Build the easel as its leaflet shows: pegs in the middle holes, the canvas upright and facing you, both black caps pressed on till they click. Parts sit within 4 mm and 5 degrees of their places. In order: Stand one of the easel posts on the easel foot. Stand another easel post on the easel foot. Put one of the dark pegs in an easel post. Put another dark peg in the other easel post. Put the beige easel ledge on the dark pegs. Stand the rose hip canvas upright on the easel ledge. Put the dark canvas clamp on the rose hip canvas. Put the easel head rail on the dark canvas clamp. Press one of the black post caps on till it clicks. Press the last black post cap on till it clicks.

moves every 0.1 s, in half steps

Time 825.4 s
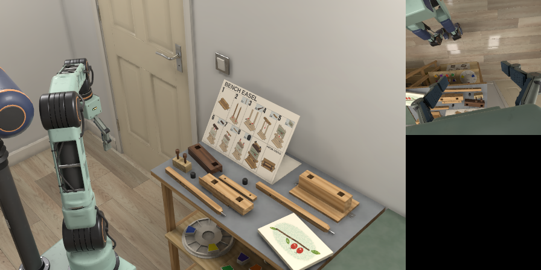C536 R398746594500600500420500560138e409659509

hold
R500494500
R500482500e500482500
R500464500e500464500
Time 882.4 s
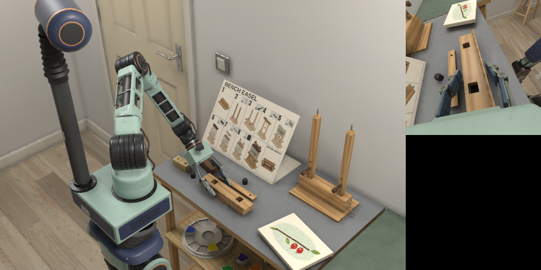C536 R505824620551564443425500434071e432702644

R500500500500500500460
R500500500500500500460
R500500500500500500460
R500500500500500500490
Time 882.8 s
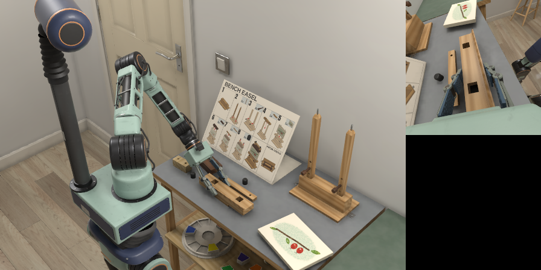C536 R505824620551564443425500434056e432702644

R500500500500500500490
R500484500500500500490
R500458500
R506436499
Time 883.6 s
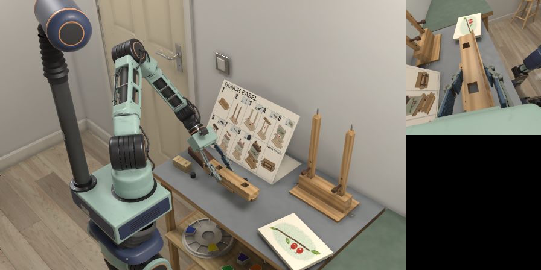C536 R512803619551565443425500433056e433685636

R574428479
R575428480499500497500
R574430482
R575428480
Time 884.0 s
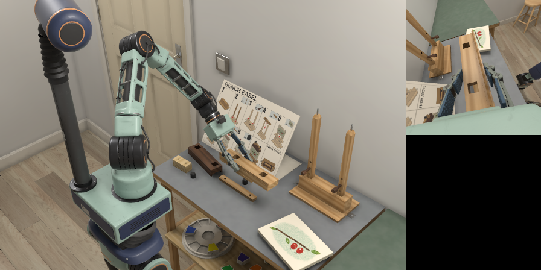C536 R526790615551565443425500434056e442675630

R574430479499498497500
R576426479
R574428479
R574428482e527482477
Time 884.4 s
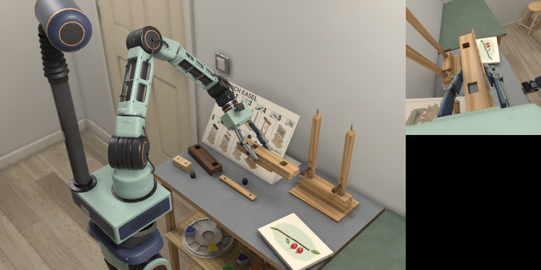C536 R545772609551565444426501433056e450668622

R575428480499500497500
R573430481
R573430481
R575430480
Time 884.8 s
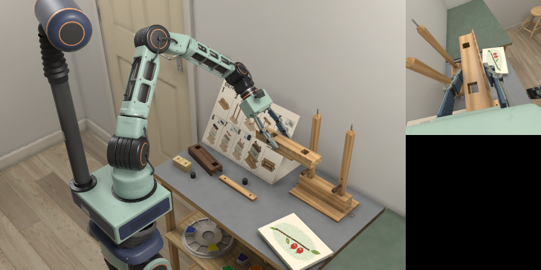C536 R559759606552565444426501433056e457665616

R575430480499498497500
R575430480
R575428480
R573430481
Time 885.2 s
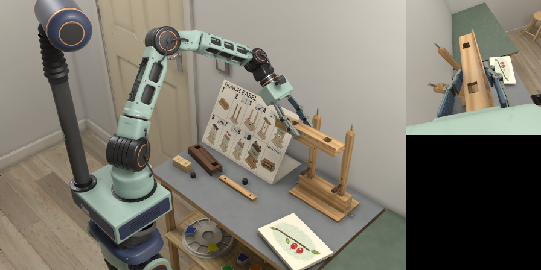C536 R578741601552565444426502433056e466664611

R567436482501498498500
R555446486
R544458488
R532468492
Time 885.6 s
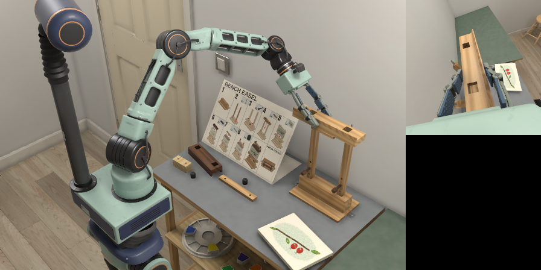C536 R591729597552565445426502433056e474665607

R518482495499500497500
R509488497
R506490499
R504494501
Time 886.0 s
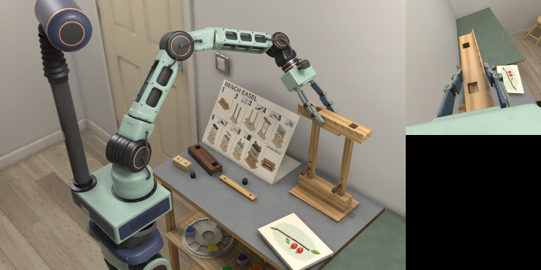C536 R594726596553565445426503433056e476665607

R503496499
hold
hold
hold
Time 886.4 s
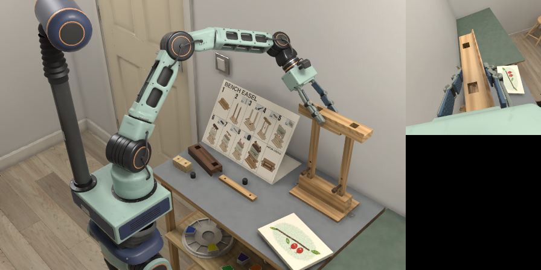C536 R594726596553565445426503433056e476666607

R499498502498500499500
R499500504
R505500525
R510502547
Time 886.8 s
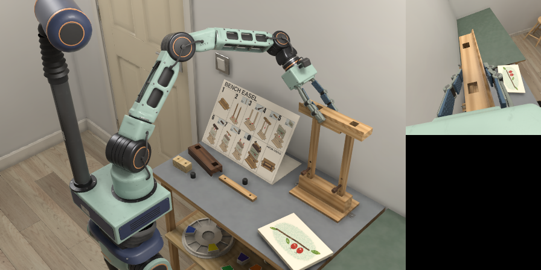C536 R595726598553564445426503433056e477667608

R511504560498500499500
R512506561
R510516547
R508526532
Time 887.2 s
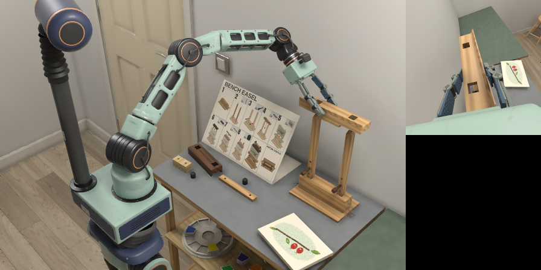C536 R598729611553564444426502433056e481675613

R505534518
R501538506
R498534499
R498530499
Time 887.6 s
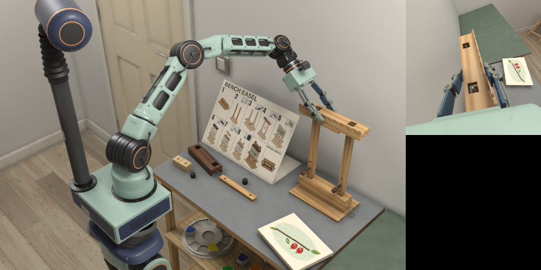C536 R598737613553564444426503433056e482678615

R500528500
R500532500e498512513
R500550500
R499568502
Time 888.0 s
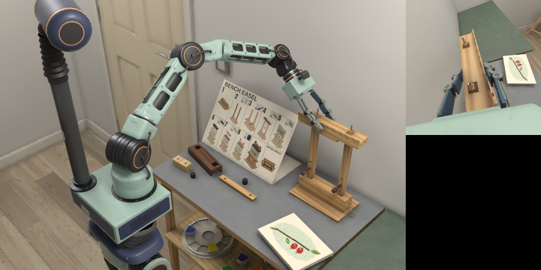C536 R598747613553564444426503433056e483681617

R502576501
R500582500
R500582500
R500580500
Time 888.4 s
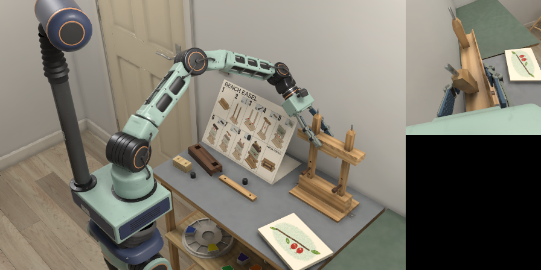C536 R599763613553564444426503433056e485688621

R500584500
R500582500
R499582502
R499578502
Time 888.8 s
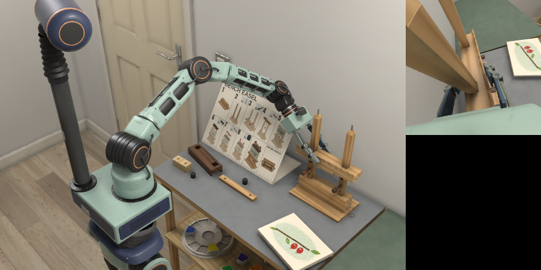C536 R599782613553564444426503433056e488698625

R500564500
R500552500
R500538500e502528508
R500526500e499522509
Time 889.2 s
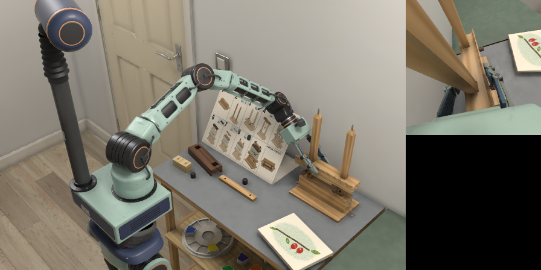C536 R599795613553564444426503433056e490706627

R499512502
hold
hold
hold
R500502500500500500516
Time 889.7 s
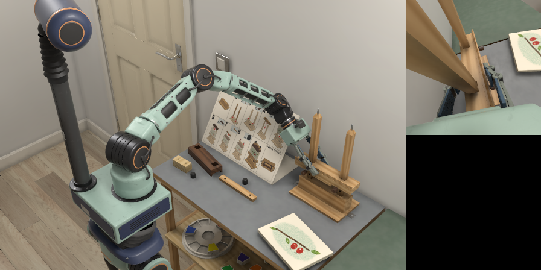C536 R599796613553564444426503433056e490707627

hold
hold
hold
hold
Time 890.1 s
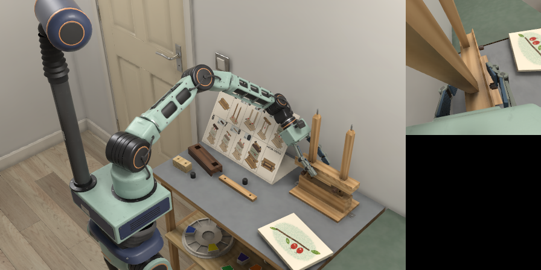C536 R599796613553564444426503433072e490707627

hold
R493492507
R477474523
R466456537
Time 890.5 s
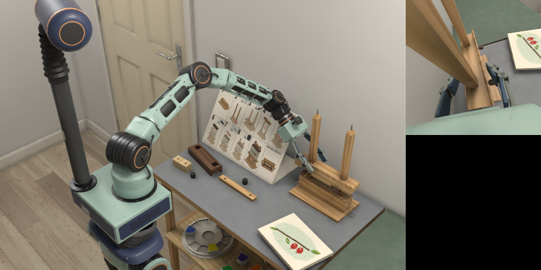C536 R595792617553564445426503432072e488705628

R459450540
R458450542500500500500
R456450545
R450460536494498506500
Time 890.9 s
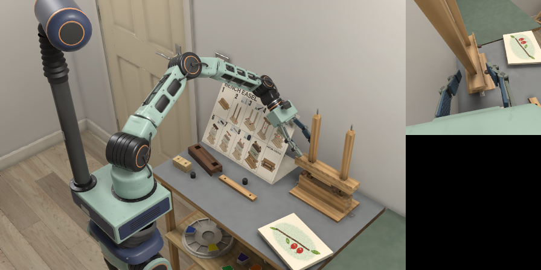C536 R586781626554564445427503432072e479697630

R442482522486492514500
R440500508477488521500
R442508500475486524500
R446514495475488524500
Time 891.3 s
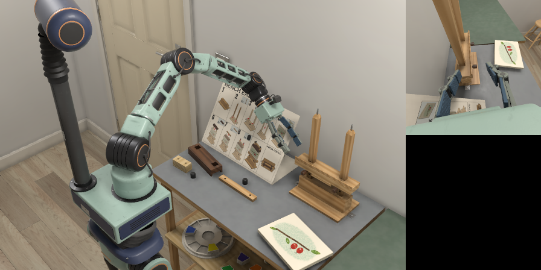C536 R573781628549563440435480426072e474693632

R449516493475488524500
R453518488476486525500
R458518484477486523500
R464520478476486522500
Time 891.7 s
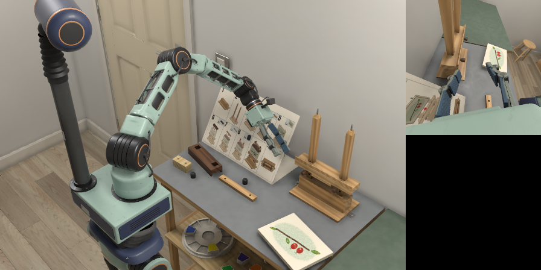C536 R563785625546559433449456426072e471693633

R468524476476486525500
R471524471476486525500e497512508
R475526465476486525500
R478528464477486523500
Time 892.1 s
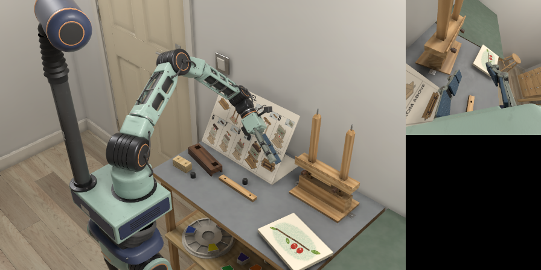C536 R557790618543555428468435431072e470695634

R483530460476486522500
R488532456476486522500
R494532451477486523500
R500536445476486525500
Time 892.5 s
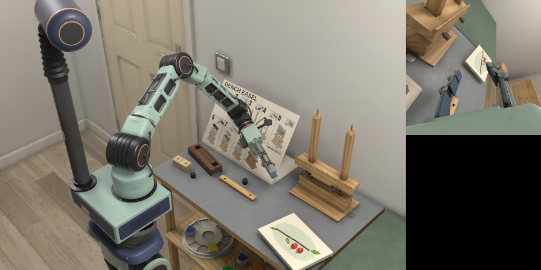C536 R554797608542549423488419442072e472698635

R507538442477484523500
R514540435479484524500
R521540432480484523500
R523542433481486521500
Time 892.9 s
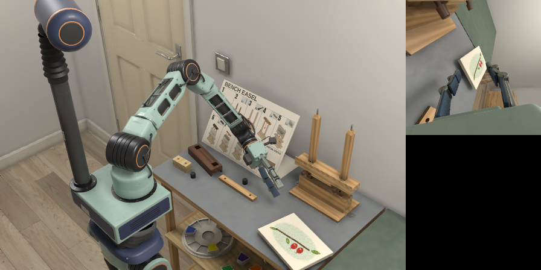C536 R558807593543543421510410457072e478705634

R519540446483488518500
R512538460488492514500
R506530480494496506500
R503524492499498502500
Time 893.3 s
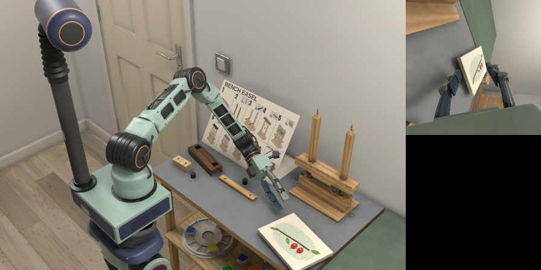C536 R560814586543540419519409464072e483712634

R500516500
R501508503
hold
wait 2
R500500500500500500460
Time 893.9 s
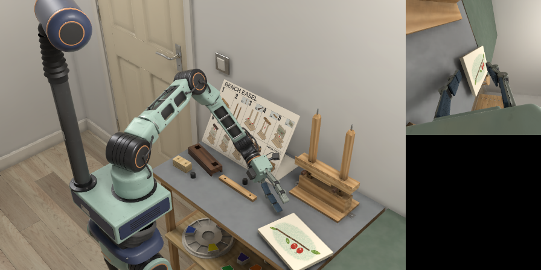C536 R560816586544541420519409464072e483714634

R500500500500500500460
R500500500500500500460
R500500500500500500464
hold
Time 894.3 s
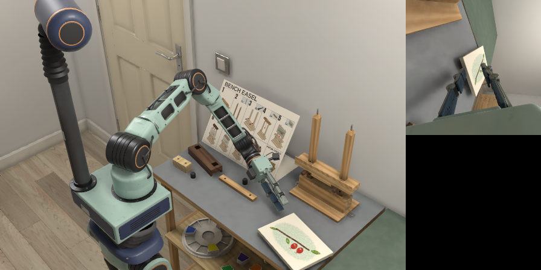C536 R560816586544541420519409464038e483714634

hold
hold
hold
R501508496
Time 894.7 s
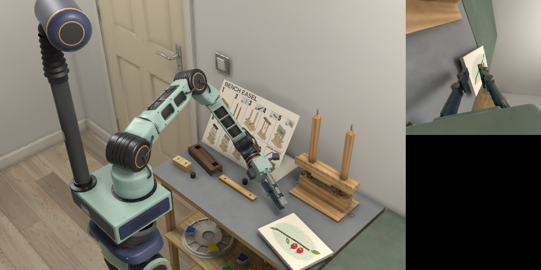C536 R561816586544541420519409464029e483714634

R503524488
R507536483
R508538481e502536504
R509532479500498500500e504528501
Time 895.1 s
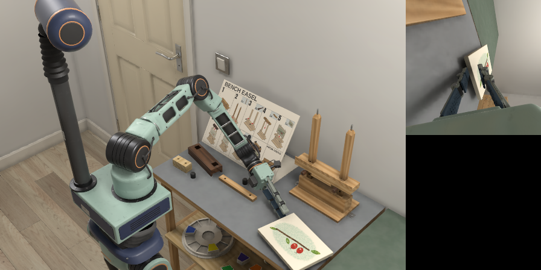C536 R562823582544541420520409464029e485720634

R509520479e511516495
R509510479e511510495
R507504486e504504498
R506492492498500499500
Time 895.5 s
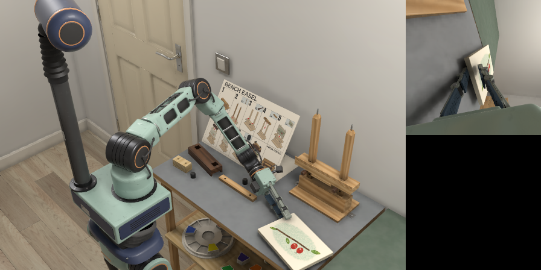C536 R564825579544540420520409465029e486723633

R503470495493500496500
R502458497492500494500
R501468498493500496500
R500482500494500498500
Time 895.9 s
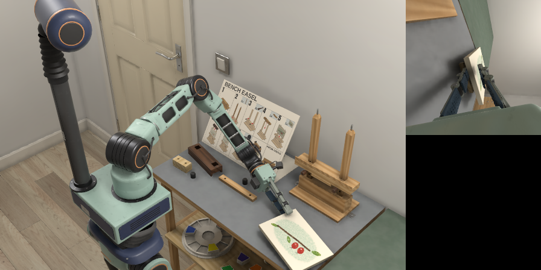C536 R564818578545535418517406469029e485721634

R500488500
R500492500498500499500
hold
hold
hold
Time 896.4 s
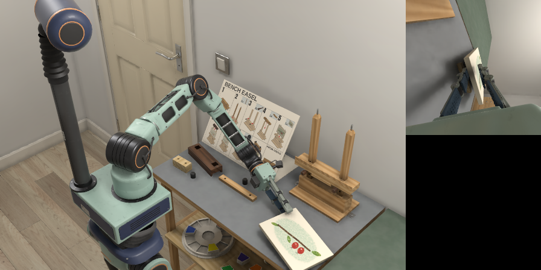C536 R564817578546534418516406471029e484721634

R500500500500500500471
hold
hold
hold
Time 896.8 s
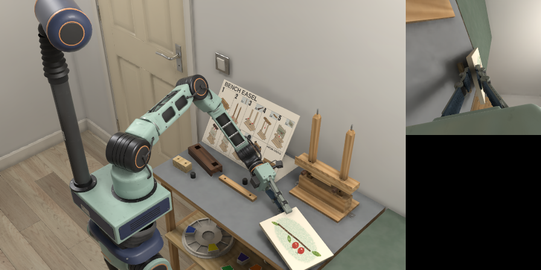C536 R564817578546534418516406471016e484721634

hold
R500500500
R500488500497500498500
R498462503492502494500
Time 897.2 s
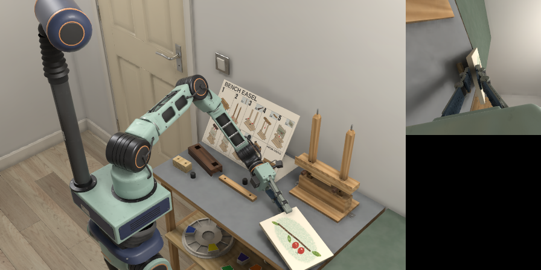C536 R564816578546532417516405472015e484721634

R497440508488502492500
R499426509485502490500
R502428511488502485500
R505436522495502478500
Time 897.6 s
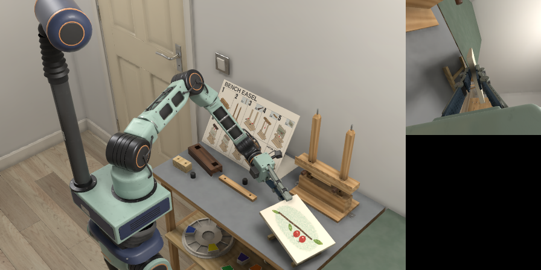C536 R564802580547522414508402479014e480716636

R508446532504500472500
R510456535514500468500e468492515
R511466534517500468500e472494513
R513468535515498469500
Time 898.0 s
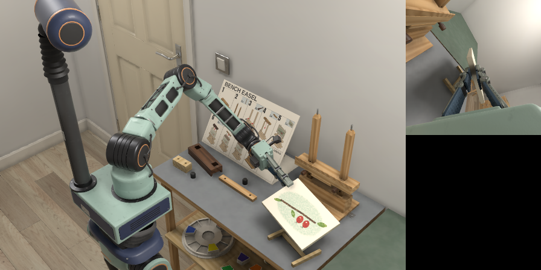C536 R566792587551519416486406470014e474713639

R513468535514498468500
R512468537517498468500
R512468537517498468500
R511468534515498469500
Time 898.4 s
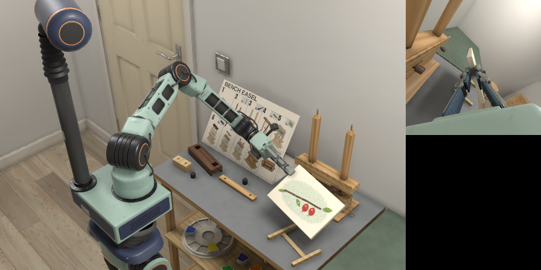C536 R569785595556517419464416458014e469711640

R511468534515498469500
R512466537517498468500
R512466537517498468500
R511468534515498469500
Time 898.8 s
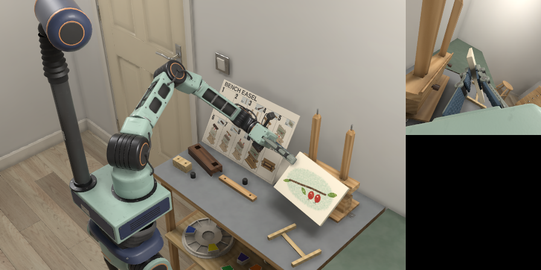C536 R571778603561514422447433447014e465711642

R511468534515498469500
R513468535515498469500
R511466534515498469500
R512466537518498469500
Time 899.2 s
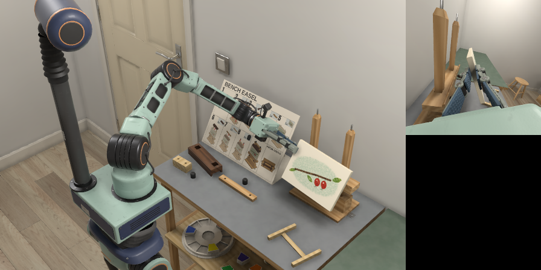C536 R574770610564509424435455439014e462712643

R510468535518498469500
R511468534517498468500e487516506
R512468532515498469500e491520506
R511472531513498473500e495518504
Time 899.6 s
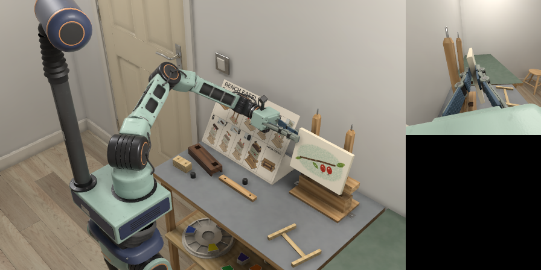C536 R577763618567504426428480434014e460715644

R508476527511498476500e495518504
R506480521510498481500
R504484515507498486500
R503492507504500491500
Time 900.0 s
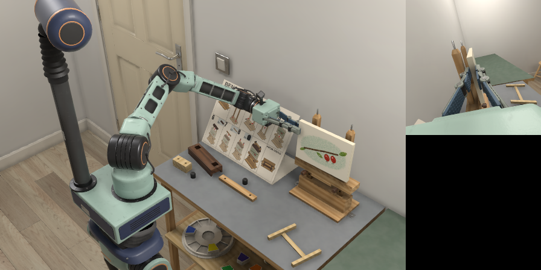C536 R578759623568501427427497432014e459717645

R502496504
R502496504501500496500
hold
hold
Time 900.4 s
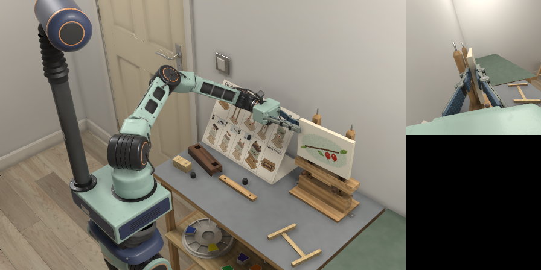C536 R579758624568500426426500432014e460718645

hold
hold
R512506508502502501500
R522512514502504504500
R521518512501504503500
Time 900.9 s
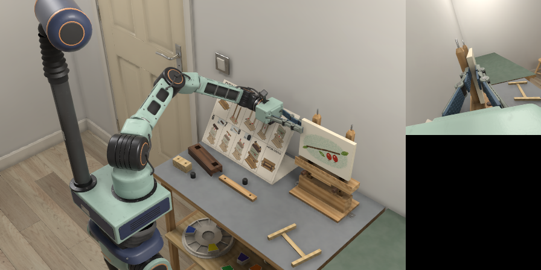C536 R582760626566502425425499434014e464720644

R511520505
R503518502
R501518503500498500500
R500518500
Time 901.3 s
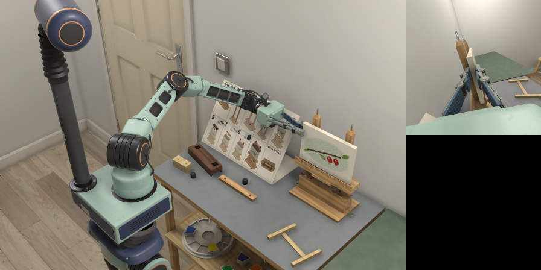C536 R582764626566502425425499434014e466723643

R498516499
R498510499
hold
hold
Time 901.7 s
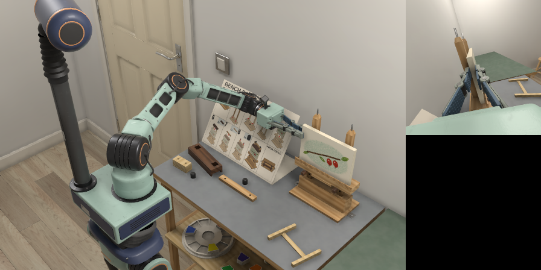C536 R582766626566502425425499434014e467725643

R502500501502500501500
hold
R500500500502500501540
R500500500502500501540
